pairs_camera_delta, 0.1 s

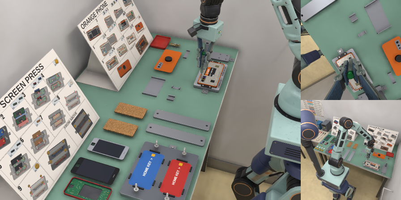R 204 -144 1455, -2 77 64, -82 -38 43, 11. Base. Camera 933, 2 -76 -64

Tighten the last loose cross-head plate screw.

position x=+9 y=-18 z=+11 rotation rx=+0.3 ry=-13.9 rz=-11.7 grip=-11
